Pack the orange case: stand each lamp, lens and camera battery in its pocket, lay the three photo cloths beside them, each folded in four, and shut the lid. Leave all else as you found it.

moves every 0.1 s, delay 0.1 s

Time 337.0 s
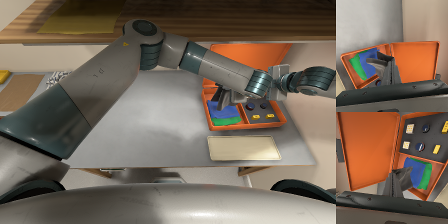C559 R596626367481574565504566425002e659546262 L568626366509574566496434575001e481553335 E500558

R505509526506500500500 L504509526506500500500
R502508525505501500500 L501509526504500500500e505507497
R500507524e492502521 L498508525503500500500e503506498
R499506524503500500500e492501523 L497508524502500500500e503506498
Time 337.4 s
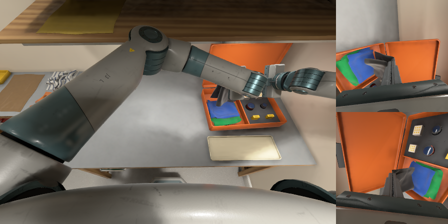C559 R598629376481570569504571430002e658547267 L570629375509570571496429570001e483556333 E500558

R498506523 L497507523502500500500
R498506521502500500500 L497507521502500500500
R498505518 L497506519
R498503514 L497505514
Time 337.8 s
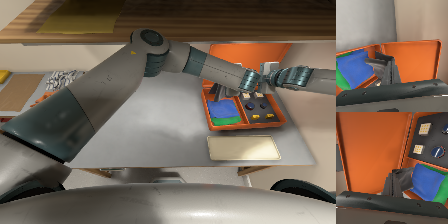C559 R597632384480568570504572431002e655548274 L570632383509569572496428569001e484558333 E500558

R499502509 L497503509501500500500
L497501504
R499499501
hold
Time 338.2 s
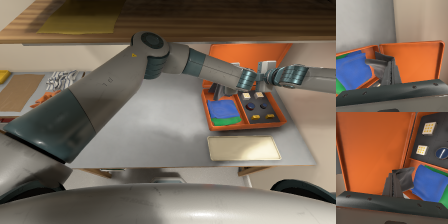C559 R597634388480568571504573431002e654549278 L570634386509568573496427568001e483560333 E500558

R499499499501500500500
hold
hold
R500498499
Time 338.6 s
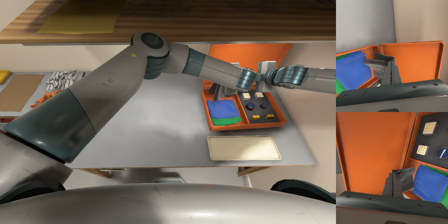C559 R597634388480567571504573432002e654549278 L570634387509568573496427568001e483560333 E500558

hold
hold
hold
hold
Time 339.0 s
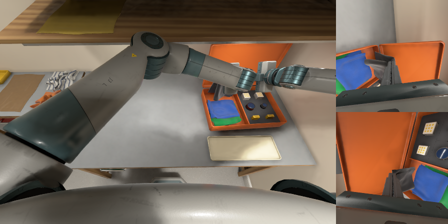C559 R597634388480567571504573432002e654549278 L570634387509568573496427568001e483560333 E500558

hold
hold
L499498499e501508498
Le497521498
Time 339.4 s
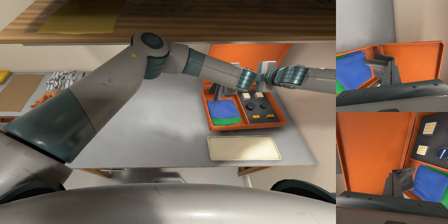C559 R597634388480567571504573432002e654549278 L570634387509568573496427568001e483560333 E500558

Le494533497
Le493539495
Le494540493
Le496540490
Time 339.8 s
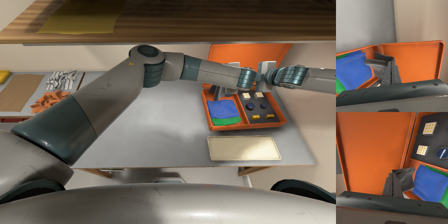C559 R597634388480567571504573432002e654549278 L570634387509569572497428569001e481568332 E500558

R499499499 Le498540488
Le500537487
R499499500500501499500 L498500500501501500500
R499499501500502499500 L498500502
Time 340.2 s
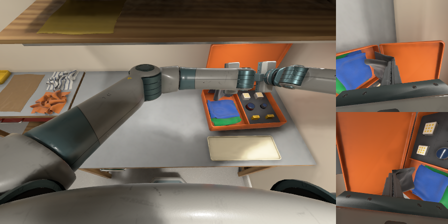C559 R597634388480567571504573432002e654549278 L570634387509569572497428569001e479581329 E500558

R499499502501504500500 L498500505501503500500
R500500503501506500500 L498500508501505500500
R500501504501507500500 L498500510501506500500
R500501505500507500500 L499500511501507500500
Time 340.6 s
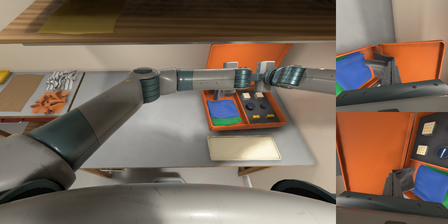C559 R597634389484567572500573432002e653550279 L570634389512568573499427568001e478584329 E500558

R499502504500507500500 L499501511500507500500
R500502504500507499500 L498502510500507500500
R500504501500506499500 L499503506500505500500
R500505499499505499500 L499504502499504500500
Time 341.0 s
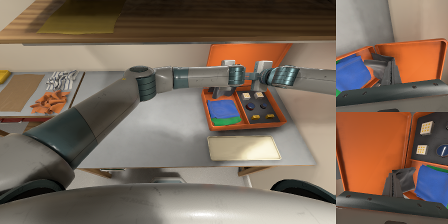C559 R597635391489567573495573432002e652552281 L570635393517568571505427568001e474584330 E500558

R500506496499503500500 L499506498
R500507494498502500500 L499507495498501500500
R500507491498501500500 L499507492498500500500
R500506490498500500500 L499507490498500500500
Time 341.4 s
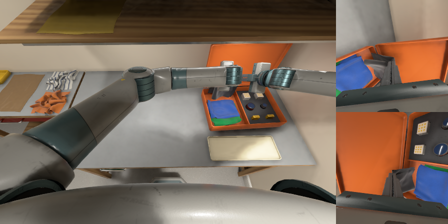C559 R598638390492569572493572431002e652553282 L570638393519569570507428569001e473585331 E500558

R500505488498499500500 L499505487498499500500
R500504487498499500500 L499504485498499500500
R500503485498499500500 L499503484498499500500
R501502484498499500500 L500503482497499501500
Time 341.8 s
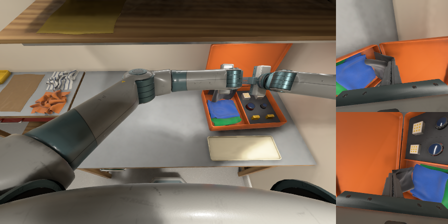C559 R598640386491570570493570429002e652554281 L570640389519571568506430571001e473586330 E500558

R501502484497499500500 L499502482497498501500
R501502484497499500500 L500502482
R500503483497499500500 L500502482498498500500
R500503482497498500500 L500502481497498500500
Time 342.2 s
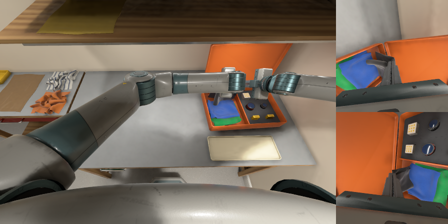C559 R598641381490573568494568427002e654553278 L571641383517573566506432573001e474588329 E500558

R500503482 L500503481497498500500
R501503482497498500500 L500504480497498500500
R501504481497499500500 L500504479497498500500
R501505481496499500500 L500504479497498500500
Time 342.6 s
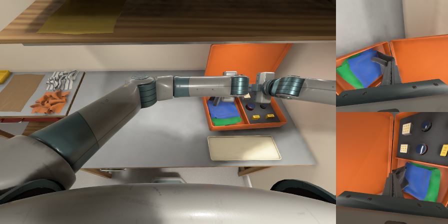C559 R598643375488575565496565424002e655553274 L571643377516575564504435576001e475590328 E500558

R500505481497499500500e502496495 L499505480496498501500
R500505482497498500500e502496495 L499506480
R500506483497498499500 L500507481497499500500
R501508483 L500508481497498500500
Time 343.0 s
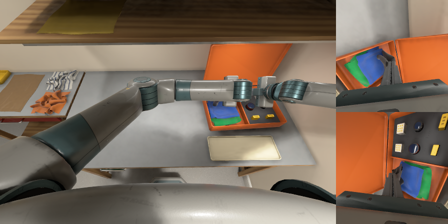C559 R599645369486577562497563422002e656552271 L571645370514578562503438578001e476592326 E500558

R501509483497499499500 L500508482
R500510483497499500500 L499509482498498500500
R500510483 L499510482498499500500
R500510484498499500500 L499510482497499500500
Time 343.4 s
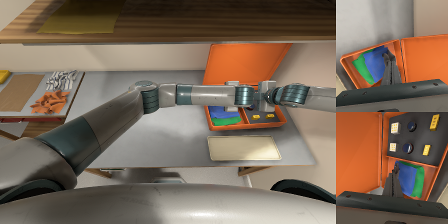C559 R599648364486579559499560420002e657552269 L571648364513579560501440580001e477594325 E500558

R501510484498499500500 L500510483
R501511485498498500500 L500511483498498500500
R500512485 L500512484
R500513486499498499500 L499513484499498501500
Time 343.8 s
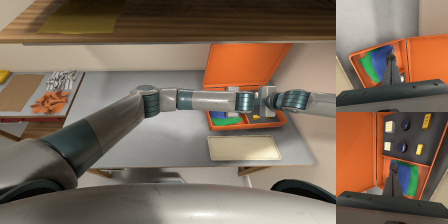C559 R599652359484580557500558419002e658553266 L572652359513581558500442581001e478598323 E500558

R500513486 L499513485499498501500
R500513488499499500500 L499513486499498500500e506505493
R500513488499499500500 L499513486499498500500
R500513488499499500500 L499513487
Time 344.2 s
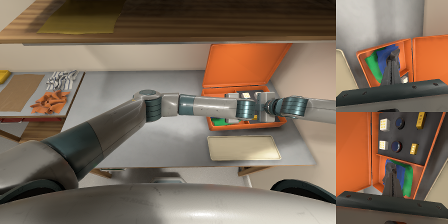C559 R599657354484581556501557418002e658555265 L572657354511581557498443582001e479601320 E500558

R500514488 L500513487499499500500
R501513489499499499500 L500513488499499500500
R500513490 L500513489
R500512492500499500500 L499512491500499500500
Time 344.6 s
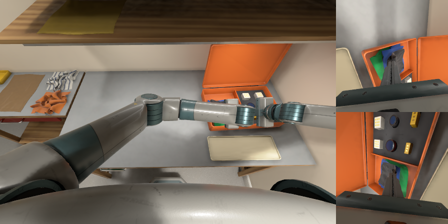C559 R600663351483582555503556417002e658557264 L572663350510582556497444583001e480603318 E500558

R500512493500499500500 L499512492e504503496
R500511494 L499511493500499500500e504499498
R500510494 L499510493e505496500
R499509494 L499509494e504495501
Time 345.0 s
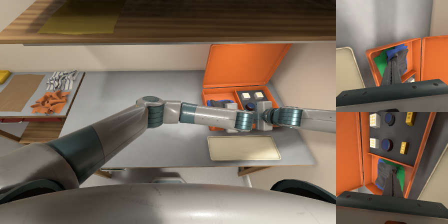C559 R600667349482582555504556417002e658558264 L572667347510582557497443582001e481605316 E500558

R499507496 L499507495e504494502
R499505497 L499504496e504494503
L498501498e503495502
L498500499e502497501
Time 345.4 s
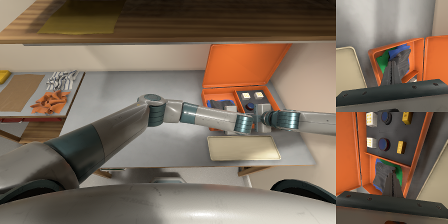C559 R600670348482582555504556417002e658560265 L572670346510582557497443582001e482603317 E500558

hold
hold
hold
R500499498 L499499498499499500500
R500499497499500500500 L499499497
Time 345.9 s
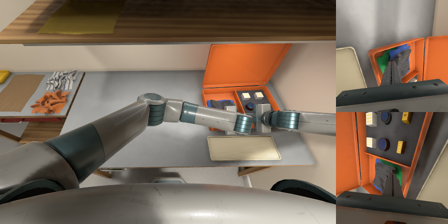C559 R600670348482582555504556417002e658560265 L572670346510582556497444583001e482602317 E500558

R500500495498500500500 L499500495498500500500
R500501494497500499500 L499501495498500500500
R500501494497500499500 L499501494497500500500
R499501494497500499500 L499501494497500499500
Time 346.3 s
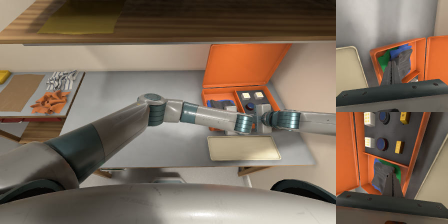C559 R600670346482583553504554416002e658559265 L572670345509583555496446584001e482603317 E500558

R500501495 L499501494
R500501496498500500500 L498501496498500500500
L499500497
hold
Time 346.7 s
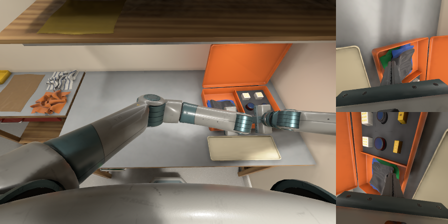C559 R600671345482584551504552415002e658559265 L572671344510585552496448585001e481603317 E500558

R499499499
hold
hold
R499498499500500499515 L498498499500500500515
hold
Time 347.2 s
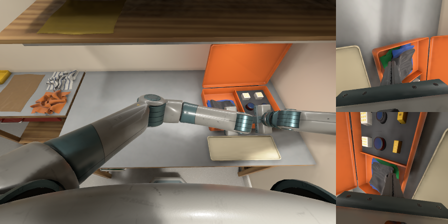C559 R600671345482585550504552414002e658559265 L572671343510585552496448586001e482603317 E500558

hold
R499499499
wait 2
R499497498 L499497498
R500494497 L499494497
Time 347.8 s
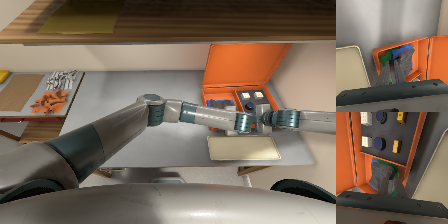C559 R600671345482585550504551414017e658559265 L572671343510585552496448586016e481603317 E500558

R501489495 L498489495
R502485493 L498485493
R502482492 L497482492
R503480491 L498480491
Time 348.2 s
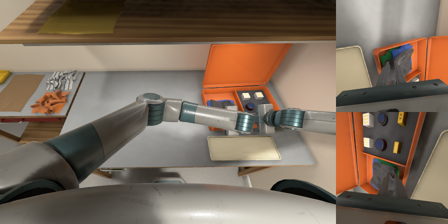C559 R601668343483585550504552414017e658557263 L572668342510585552496448586016e481603317 E500558

R503481491 L497480491
R502482492 L498481491
R501486493 L498485493
R500489495 L498490495
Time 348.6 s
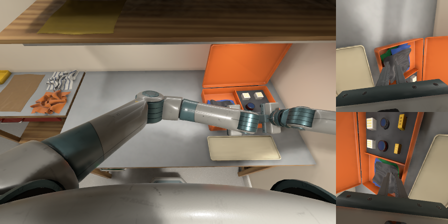C559 R602661341483585550504552414017e660555257 L571661339510585552496448586016e481601319 E500558

R500494497 L499494497
L499497498
hold
hold
hold
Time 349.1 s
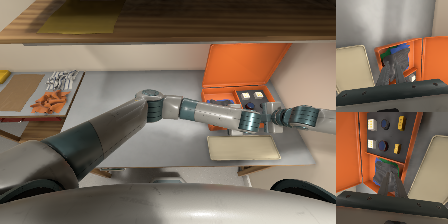C559 R602660340482585550504551414017e661554255 L571660338510585552496448586016e481600319 E500558

hold
L498499499
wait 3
B500501500
B500510500
B500524500
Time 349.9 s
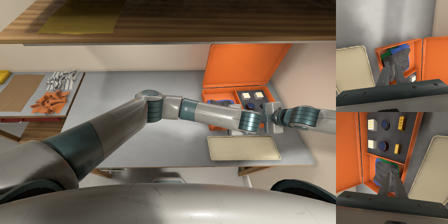C559 R602660340482585550504551414017e660554255 L571660338510585552496448586016e480600319 E500558

B500535499
B500535500
B500525500
hold
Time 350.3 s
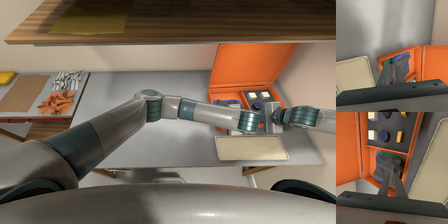C559 R602659340483585550504552414017e661554255 L570659339510585552496448586016e480600320 E500558

hold
hold
hold
hold
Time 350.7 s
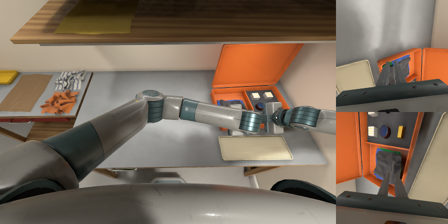C559 R602660340482585550504551414017e660554254 L571660338509585552497448586016e480600319 E500558

hold
L497498499
hold
hold
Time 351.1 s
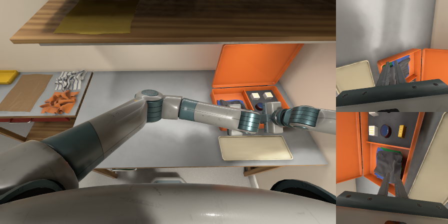C559 R602659340483585550504552414017e661554255 L571659339510585552496448586016e481600319 E500558

hold
hold
hold
R499496500501501501500 L494498499
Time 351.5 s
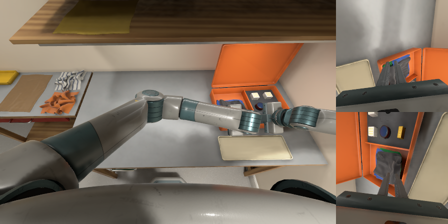C559 R602660340482585550504551414017e660554255 L571660338510585552496448586016e480600319 E500558

R500493501501502503500 L489496499
R501487503503505507500 L479494499
R501481506504507510500 L469492499
R501476507505509512500 L460491499
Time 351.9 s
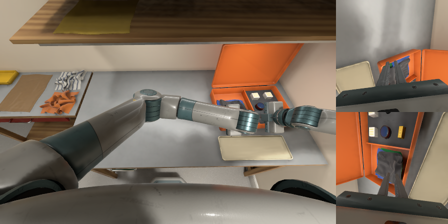C559 R602658341481583552500553415017e661553253 L568659338510585552496448586016e478601321 E500558

R501472509506510514500 L455489498
R501470510506510515500 L452489498
R503470510507510515506 L450489498e458498513
R504470512507511515500 L448490498499499500500e456498512
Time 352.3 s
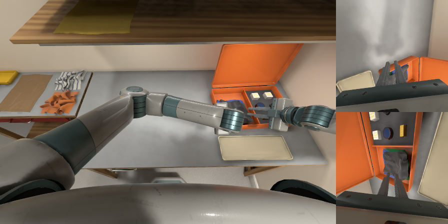C559 R603649344474576559482557420017e662552245 L554655338510585552496448586016e465602325 E500558

R504470512507511516513 L446491497498498500500e454499510
R505471514507511516500 L445493496497497499500e452501507
R506471516507511516513 L445493496496496499500
R507472517506511515500 L445494495496496499500
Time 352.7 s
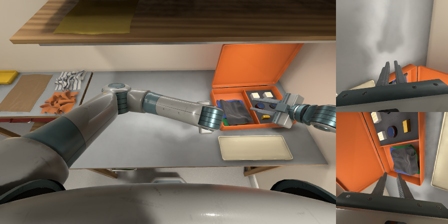C559 R605639348470566569462558428036e663551239 L536652338510586550495450586016e448602330 E500558

R507473517506511515513 L445495495496496499500
R507473517506511515500 L445495494496496499500
R507474516507510515513 L446495494496496499500
R507473516507510515500 L446494494496496499500
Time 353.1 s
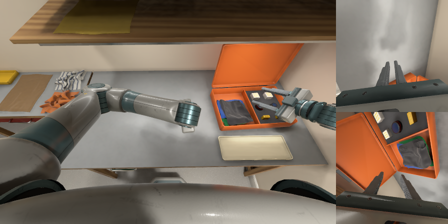C559 R608630355469555578442554439062e663551236 L517651337509588547490454588016e430602330 E500558

R508473516506510515513 L445494495496496499500
R508472516506511516500e500500501 L445494495496496499500e446491491
R508471516506511516513 L445495494496496499500e445489489
R507471516507511516500 L445495494496496499500
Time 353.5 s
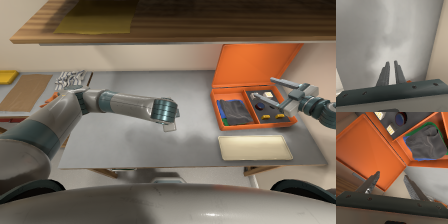C559 R611622361470543585427547451088e663552235 L499649336509590543485459590016e411601327 E500558

R508471517507511516509 L445495494495496499500
R507472518507511516500 L447495494496496499500
R507473519507511515500 L450495495496496499500
R507475521507511515500 L459496495497497499500
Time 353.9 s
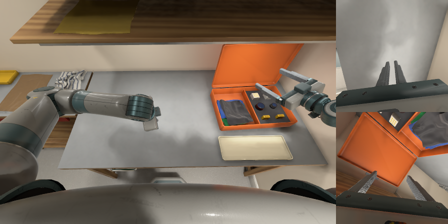C559 R615613367475530592413535465110e663552236 L480647334508592539480464591016e392597322 E500558

R508477524507511515500 L469496496
R508478527506511516500e498499526 L481498497498499500500e484495491
R508479528506511516500 L490499499499499500500e491495496
R508480529506511516500
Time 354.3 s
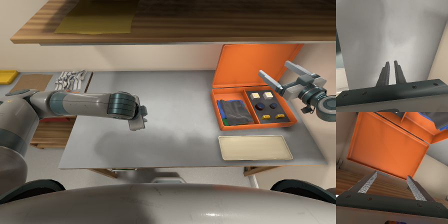C559 R618605375482519597405521479110e663551243 L469646333508593536478467592016e379594316 E500558

R506480529507511515500 L498499499
R504484529505509511500
R503487529504506508500
R501490530502504505500
